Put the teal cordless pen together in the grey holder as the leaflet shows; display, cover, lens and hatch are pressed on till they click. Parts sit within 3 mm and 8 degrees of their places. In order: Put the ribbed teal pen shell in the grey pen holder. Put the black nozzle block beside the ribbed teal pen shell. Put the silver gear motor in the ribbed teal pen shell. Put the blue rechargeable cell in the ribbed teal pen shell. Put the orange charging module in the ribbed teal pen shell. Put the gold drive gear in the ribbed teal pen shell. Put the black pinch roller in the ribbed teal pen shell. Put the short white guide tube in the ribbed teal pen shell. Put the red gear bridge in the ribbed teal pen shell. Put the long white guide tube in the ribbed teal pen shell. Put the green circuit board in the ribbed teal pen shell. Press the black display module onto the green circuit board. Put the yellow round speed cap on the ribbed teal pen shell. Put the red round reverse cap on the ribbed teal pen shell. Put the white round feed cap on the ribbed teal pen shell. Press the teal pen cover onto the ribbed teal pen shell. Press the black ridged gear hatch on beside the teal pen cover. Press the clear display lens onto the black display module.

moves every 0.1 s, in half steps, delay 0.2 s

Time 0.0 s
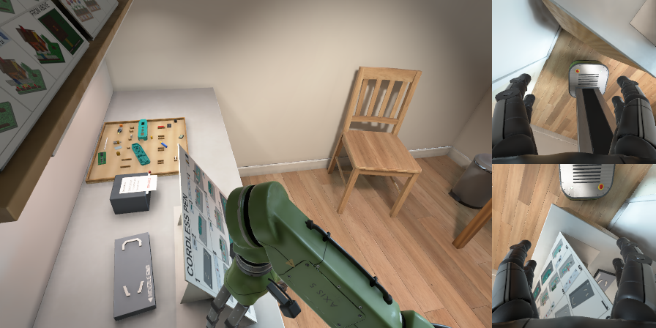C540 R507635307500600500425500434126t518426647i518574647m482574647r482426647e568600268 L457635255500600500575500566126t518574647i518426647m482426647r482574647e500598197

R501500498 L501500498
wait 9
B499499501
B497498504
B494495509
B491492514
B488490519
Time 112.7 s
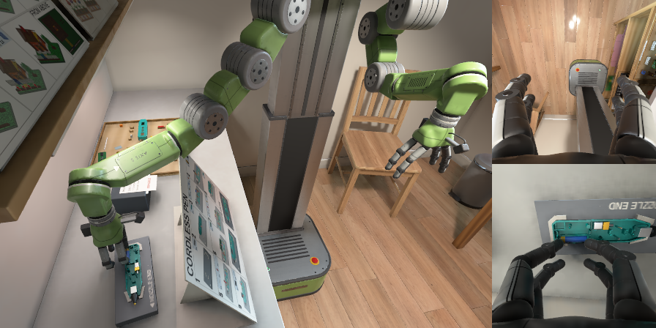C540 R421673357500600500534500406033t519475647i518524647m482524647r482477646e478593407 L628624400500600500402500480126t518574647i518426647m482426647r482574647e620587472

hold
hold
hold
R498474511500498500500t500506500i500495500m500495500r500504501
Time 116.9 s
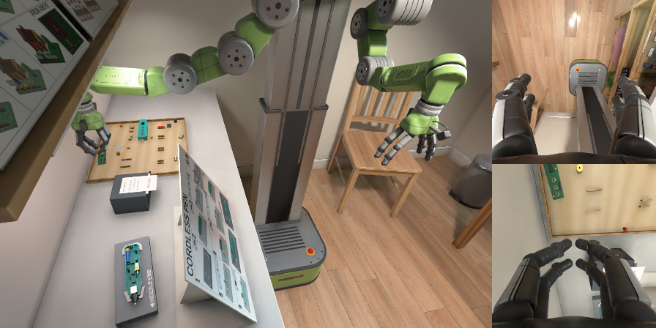C540 R379651446500600500598500518004t519490647i518510646m482510646r482490647e455584455 L624624416500600500402500479126t518574647i518426647m482426647r482574647e616587489

B438500501
B436500501
B435500502
B434500502
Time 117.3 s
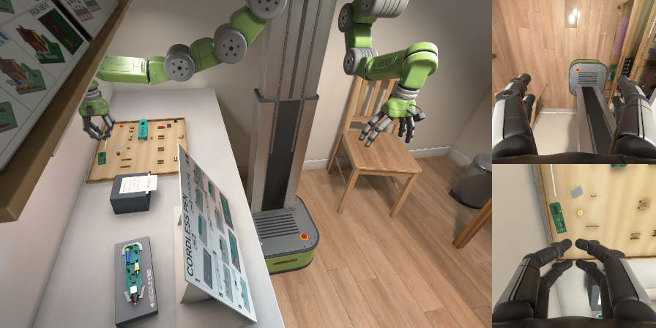C540 R374651469500600500598500518004t519490647i518510646m482510646r482490647e451584479 L620624440500600500402500479126t518574647i518426647m482426647r482574647e611587513

B436500501
B439500501
B443500501
B447500501
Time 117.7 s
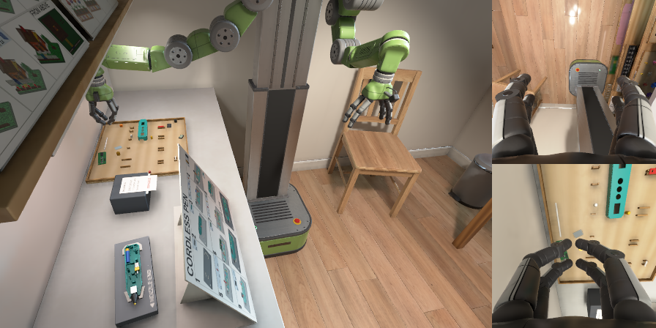C540 R369651492500600500598500519004t519490647i518510646m482510646r482490647e445584505 L615624465500600500402500479126t518574647i518426647m482426647r482574647e605587540

B453500501
B459500501
B466501501
B474501501
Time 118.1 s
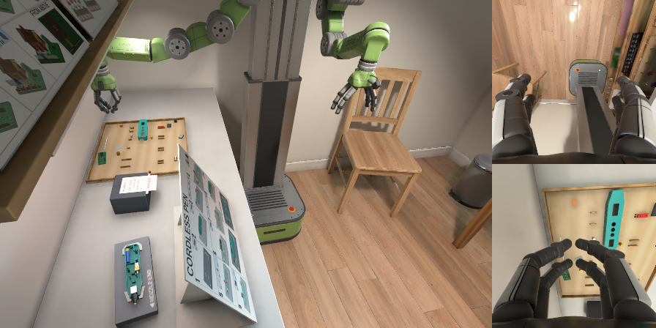C540 R363651518500600499598500519004t519490647i518510646m482510646r482490647e440584527 L609624491500600500402500478126t518574647i518426647m482426647r482574647e601587562

B483500501
B491500500
hold
hold
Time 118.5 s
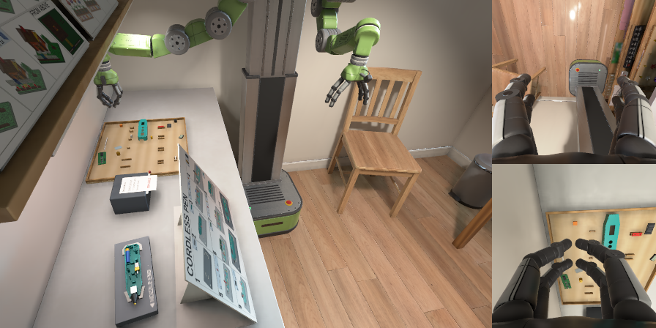C540 R361651529500600499598500519004t519490647i518510646m482510646r482490647e438584538 L607624503500600500402500478126t518574647i518426647m482426647r482574647e598587574

hold
hold
hold
hold
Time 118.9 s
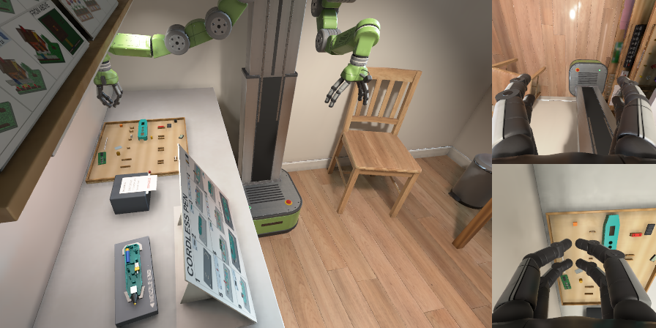C540 R361651528500600500598500519004t519490647i518510646m482510646r482490647e438584539 L607624502500600500402500478126t518574647i518426647m482426647r482574647e598587574

R502502501 L501504503
R503516499e498516499 L502518501e500518500
R503532499e498532499 L503534499e500534500
R503546499e498542499 L503548499e500546500
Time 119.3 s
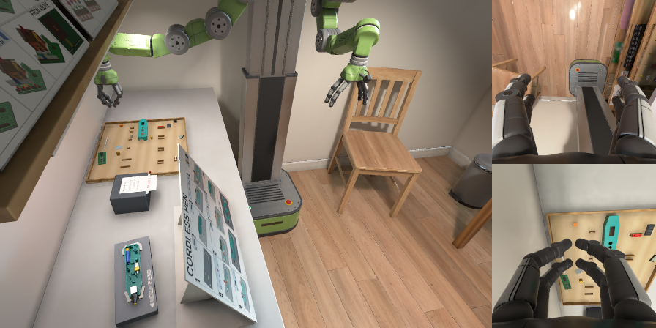C540 R361651529500600500598500519004t519490647i518510646m482510646r482490647e438584539 L607624503500600500402500478126t518574647i518426647m482426647r482574647e598587574

R500550500e497544501 L503554499e500550500
R502548501e498546499 L502550501e500548500
R503542502e500544500 L502542501e500544500
R503540502e500540500 L502540501e500542500
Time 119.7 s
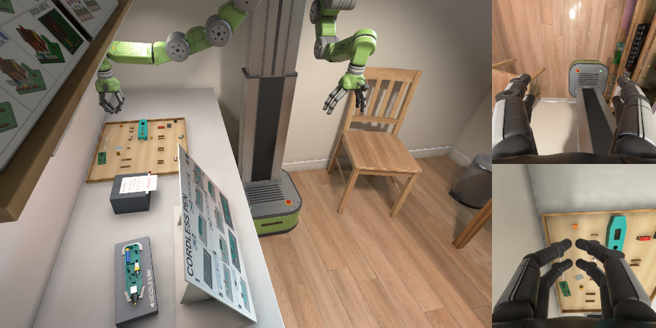C540 R361660529500600500598500519004t519490647i518510646m482510646r482490647e438592539 L607634502500600500402500478126t518574647i518426647m482426647r482574647e598596574

R502536501e498538499 L502540501e500540500
R502532501e497538501 L502536501e500536500
R502522501e500534500 L502524501e500526500
hold
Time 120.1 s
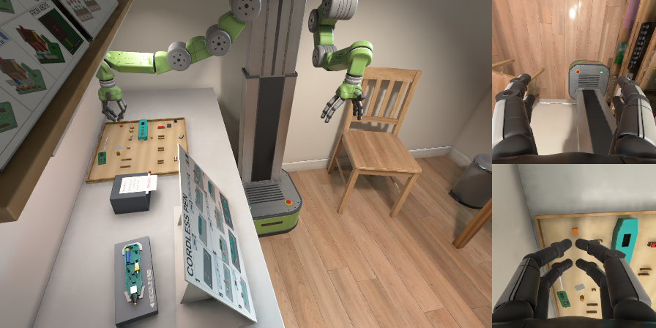C540 R361670529500600500598500519004t519490647i518510646m482510646r482490647e438601539 L607643502500600500402500478126t518574647i518426647m482426647r482574647e598605574

hold
hold
hold
hold
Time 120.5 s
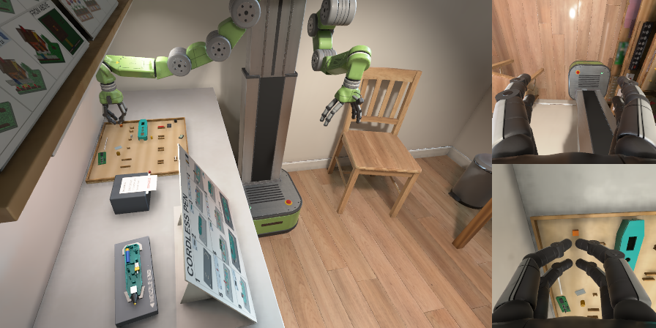C540 R361672529500600500598500519004t519490647i518510646m482510646r482490647e438606539 L607645502500600500402500478126t518574647i518426647m482426647r482574647e598609574

R504500505
R506500509
R506500509
R504498505
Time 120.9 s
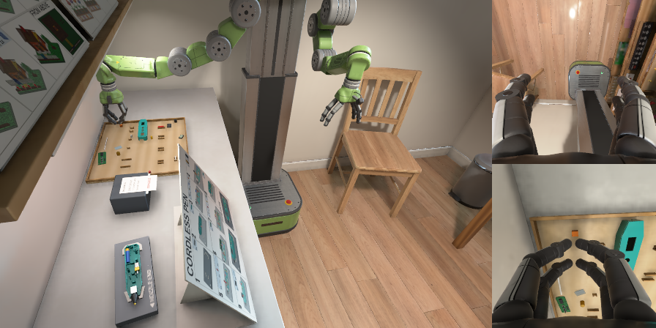C540 R361673530500600500598500519004t519490647i518510646m482510646r482490647e438606539 L607646502500600500402500478126t518574647i518426647m482426647r482574647e598609574

hold
hold
hold
R502510501
R503520502501498498500
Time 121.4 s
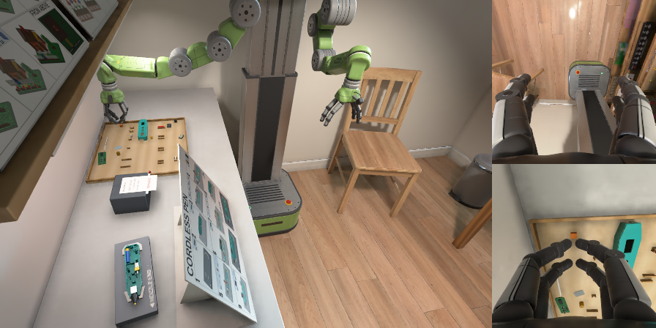C540 R362673530500600500598500519004t519490647i518510646m482510646r482490647e439606540 L607646503500600500402500478126t518574647i518426647m482426647r482574647e598609574

R503526502
R502522501500498500500
R502520501
R502512501
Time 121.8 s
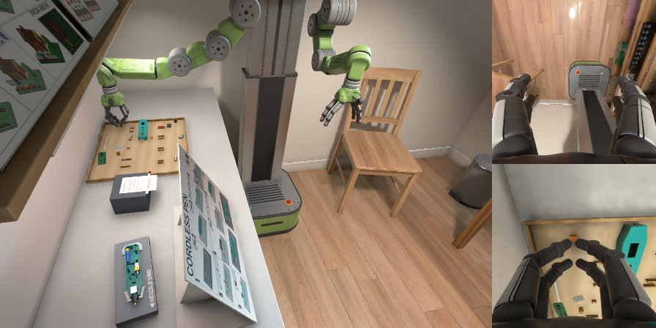C540 R362677531501600500598499520004t519490647i518510646m482510646r482490647e438606540 L607646503500600500402500478126t518574647i518426647m482426647r482574647e598609574

R502504501
hold
hold
hold
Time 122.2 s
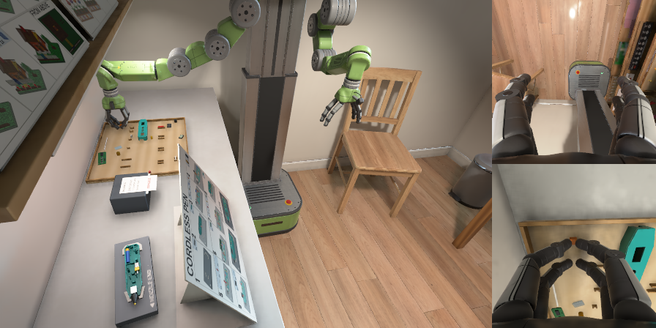C540 R362680531501600500598499521004t519490647i518510646m482510646r482490647e437606540 L607646503500600500402500478126t518574647i518426647m482426647r482574647e598609574

R502500501
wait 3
R502500501t500505500i500495500m500495500r500506500
hold
Rt500505500i500501500m500495500
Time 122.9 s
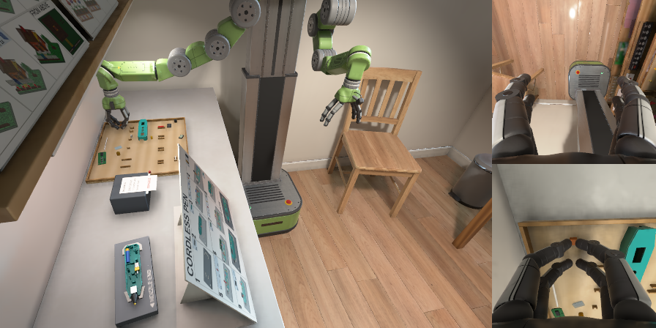C540 R362680531500600500598500521004t519490647i518510646m482510646r482490647e438606540 L607646503500600500402500478126t518574647i518426647m482426647r482574647e598609574

R504502501t500504498i500493497m500495498r500506497
Rt500508497i500487495m500488495r500513494
Rt500508496i500485494m500487493r500514493
Rt500509496i500485494m500486493r500515493
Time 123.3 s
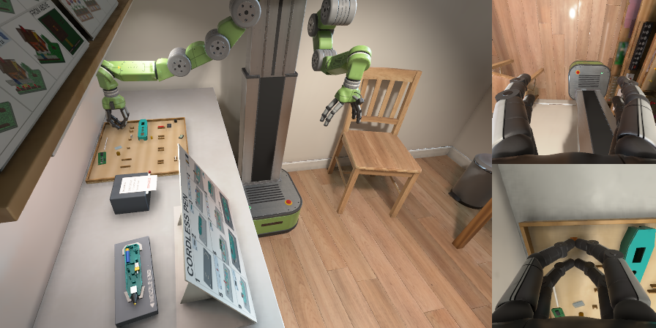C540 R362680531500600500598500521000t519495646i518508646m482507647r482494647e437606540 L607646503500600500402500478126t518574647i518426647m482426647r482574647e598609574

Rt500510495i500484492m500485492r500516492
Rt500511495i500483492m500484492r500517491
Ri500482492m500483492
hold
R502498501t500511494r500517491 L502496501
R502488501i500482491e500488500 L502484501e500484500
R502470501e500470500 L502468501e500468500
R502450501e500458500 L503452499e501454498
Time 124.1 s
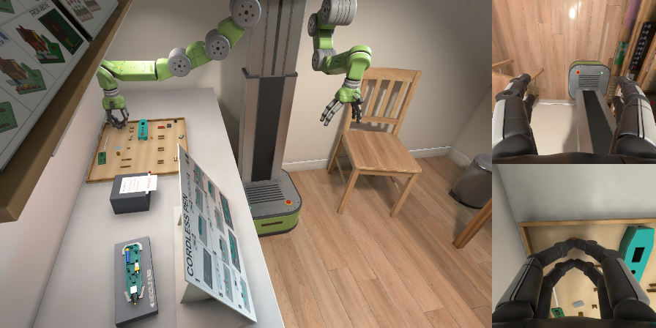C540 R362679531501600500598499521000t519495646i518507647m482506646r482495647e437606540 L607645503500600500402500478126t518574647i518426647m482426647r482574647e598609574

R503442502e501454498 L504446501e501448498
R504444501e500452500 L503446502e500448500
R503450499e498452499 L502452501e500452500
R502456501e498454499 L500458500e500456500
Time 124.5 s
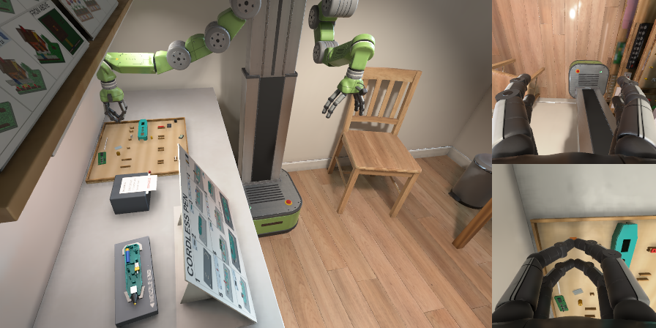C540 R362671531500600500598500521000t519495646i518507647m482506646r482495647e438599540 L607636502500600500402500478126t518574647i518426647m482426647r482574647e598600574

R502456501e498454499 L500460500e500458500
R502462501e498454499 L502464501e500462500
R502476501e497464498 L503478502e500476500
hold
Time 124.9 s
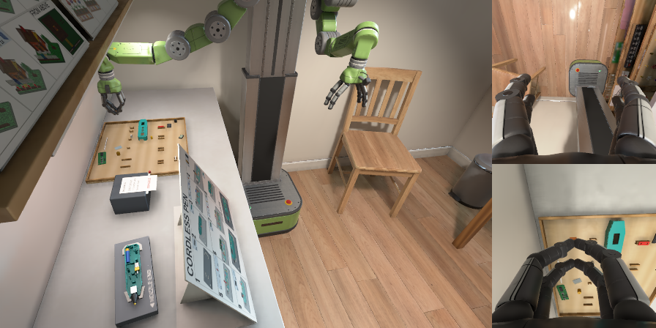C540 R362660531500600500598500521000t519495646i518507647m482506646r482495647e438589540 L607625502500600500402500478126t518574647i518426647m482426647r482574647e598590574

hold
hold
hold
hold
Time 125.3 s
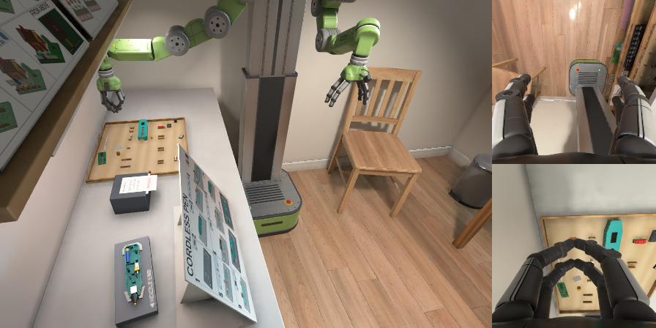C540 R362658531501600500598499521000t519495646i518507647m482506646r482495647e438585540 L607624503500600500402500478126t518574647i518426647m482426647r482574647e598587574

B502500500
R503498499 B509500500
B518500500
R503498495 B527500500
L503504488 B535500500
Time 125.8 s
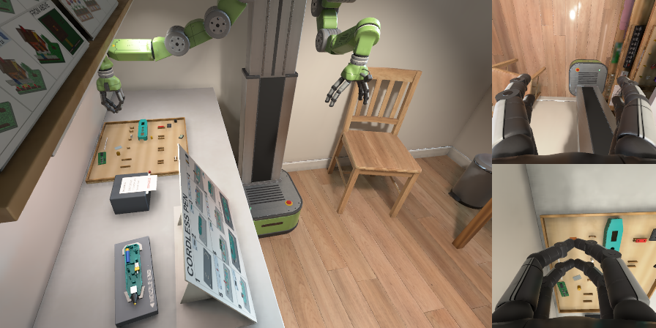C540 R362658529501600499598499521000t519495646i518507647m482506646r482495647e438585538 L608623501500600499402500478126t518574647i518426647m482426647r482574647e598587573

B544500501
R503498495502500501500 B551500501
B555500500
B558500500
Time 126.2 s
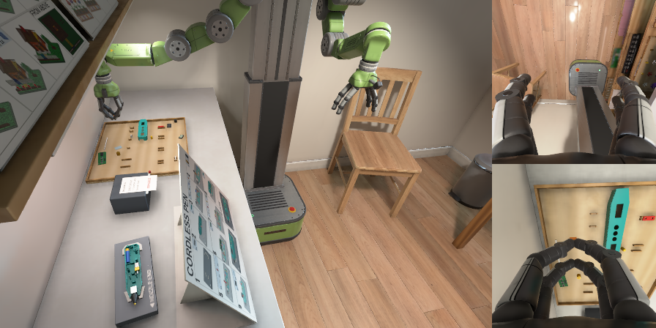C540 R366658513501600500598499521000t519495646i518507647m482506646r482495647e441585524 L611624485500600500402500478126t518574647i518426647m482426647r482574647e602587559

B561500500
B562500501
B562500501
B560500501
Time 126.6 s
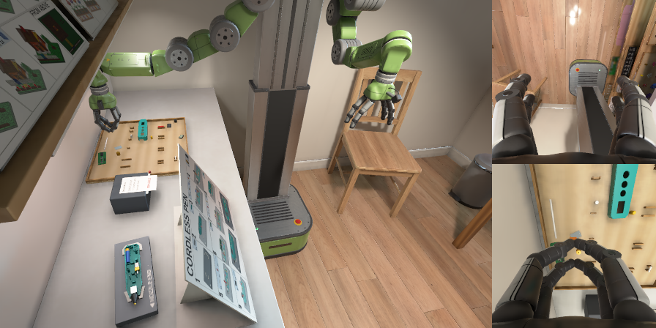C540 R371658488500600500598500521000t519495646i518507647m482506646r482495647e447585500 L617624460500600500402500478126t518574647i518426647m482426647r482574647e607587535

B556500500
B550500500
B544500500
B537500500
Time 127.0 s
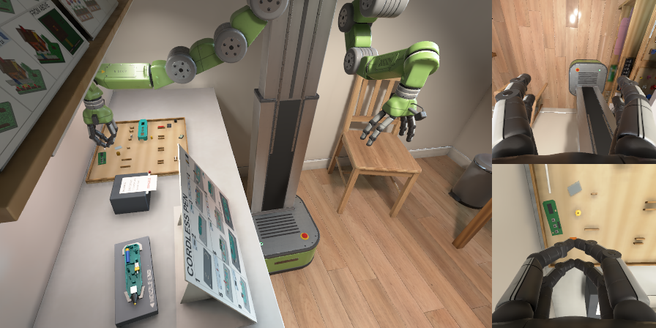C540 R377658465500600501598500521000t519495646i518507647m482506646r482495647e452585475 L622624438500600500402500478126t518574647i518426647m482426647r482574647e613587511

B529500500
B519500500
B510500500
hold
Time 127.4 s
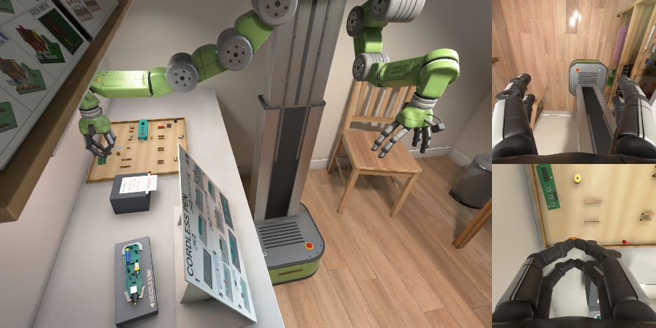C540 R380658450500600501598500521000t519495646i518507647m482506646r482495647e456585460 L626624422500600500402500478126t518574647i518426647m482426647r482574647e616587495

hold
hold
hold
hold
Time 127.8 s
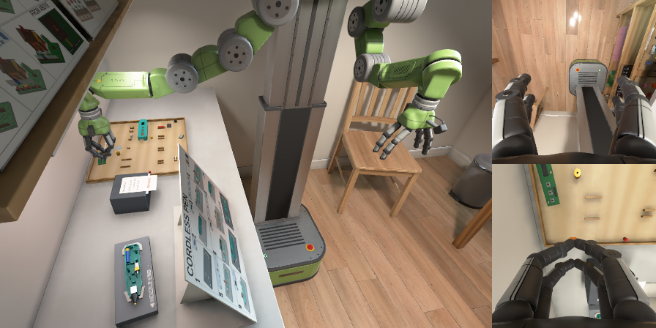C540 R381658448500600500598500521000t519495646i518507647m482506646r482495647e457585457 L626624421500600500402500478126t518574647i518426647m482426647r482574647e617587493

R505496493
R511488484500506500500
R521480470500514500500
R533484450499524497500
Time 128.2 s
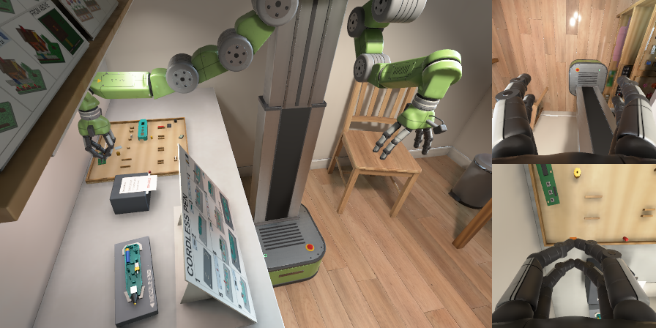C540 R381658448500600500598500521000t519495646i518507647m482506646r482495647e457585457 L626624420500600500402500478126t518574647i518426647m482426647r482574647e617587492

R540490432499534497500
R545496417499540497500
R548498409501542496500
R550498406499542494500
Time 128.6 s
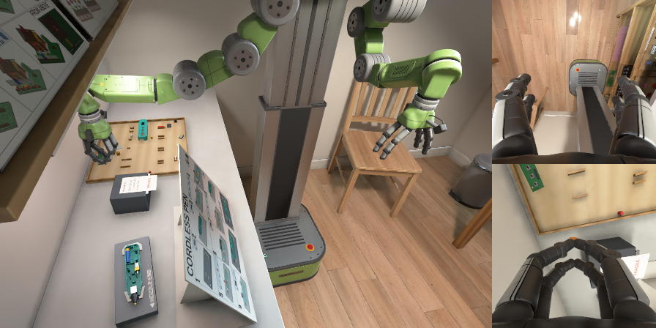C540 R388655435501600500600499501000t519495646i518507647m482506646r482495647e462589453 L626624421500600500402500478126t518574647i518426647m482426647r482574647e617587492

R551498409498542496500
R550498410498542496500
R550500410498542496500
R551498409496544495500
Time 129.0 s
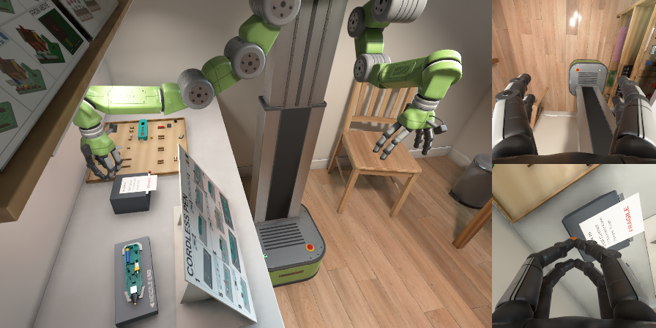C540 R398655415503600499595497470000t519495646i518507647m482506646r482495647e467592445 L626624420500600500402500478126t518574647i518426647m482426647r482574647e617587492

R551498409496544495500
R548498409498542496500
R550498410497542498500
R551500409495544497500
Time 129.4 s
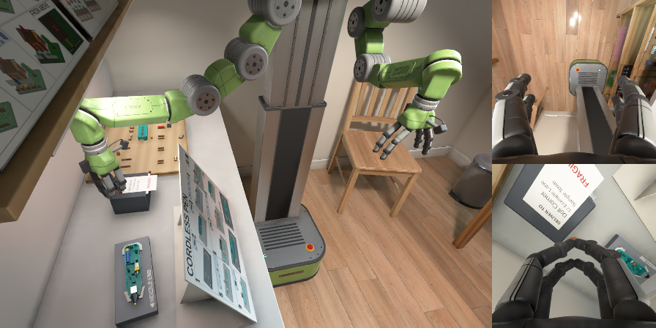C540 R409655395506600497581493441000t519495646i518507647m482506646r482495647e471593437 L626624420500600500402500478126t518574647i518426647m482426647r482574647e617587492

R550504410495544497500
R546510415497540498500
R542518425496538499500
R533532442496534499500
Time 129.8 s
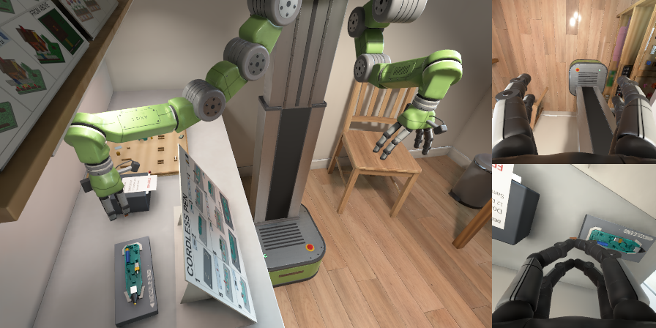C540 R418656378506600493561491422000t519495646i518507647m482506646r482495647e475593429 L626624420500600500402500478126t518574647i518426647m482426647r482574647e617587492

R523544463496530499500
R514548483496522499500
R505544496496514499500
R501536503
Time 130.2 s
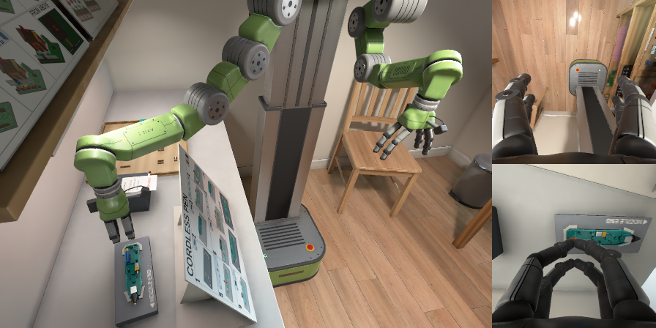C540 R425664364505599490538489408000t519495646i518507647m482506646r482495647e478593424 L626624420500600500402500478126t518574647i518426647m482426647r482574647e617587492

R499528504
hold
R501502503
hold
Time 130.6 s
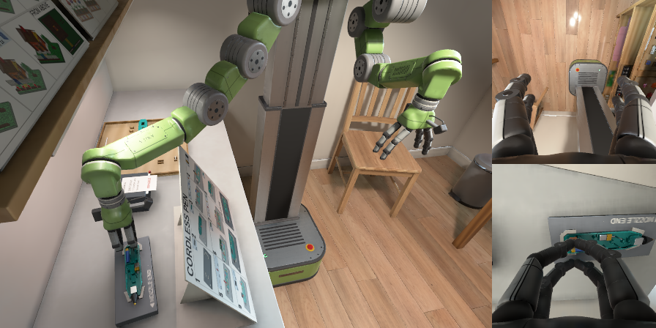C540 R425672364505599489534488407000t519495646i518507647m482506646r482495647e477593423 L626624420500600500402500478126t518574647i518426647m482426647r482574647e617587492

hold
hold
hold
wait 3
R499498504
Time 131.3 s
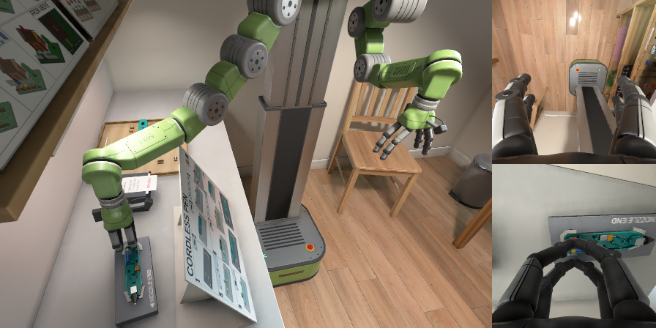C540 R425672364505599488534487407000t519495646i518507647m482506646r482495647e477593423 L626624420500600500402500478126t518574647i518426647m482426647r482574647e617587492

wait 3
R501498503
R499500504
R499502504
R501504503
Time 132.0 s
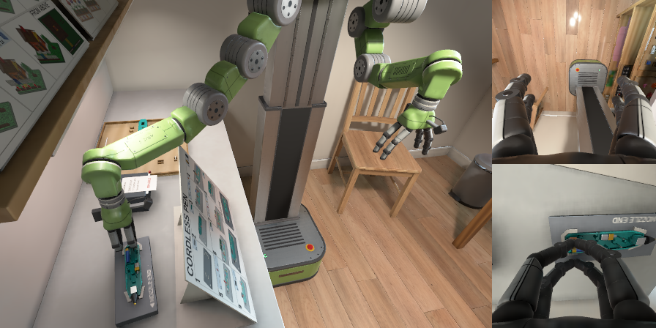C540 R425672364505599488534487407000t519495646i518507647m482506646r482495647e477593423 L626624420500600500402500478126t518574647i518426647m482426647r482574647e617587492

hold
R502502504
hold
R504500505
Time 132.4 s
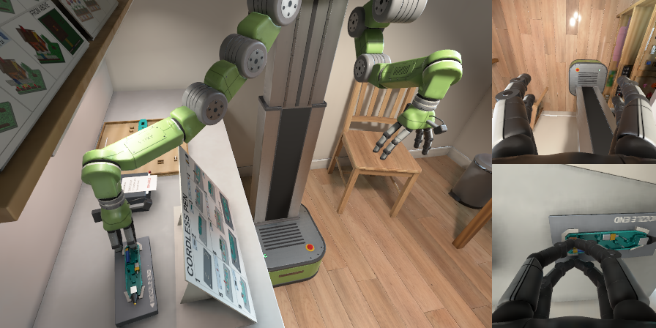C540 R424673364505599488534487407000t519495646i518507647m482506646r482495647e477593423 L626624420500600500402500478126t518574647i518426647m482426647r482574647e617587492

hold
R503500502
R501500503
hold
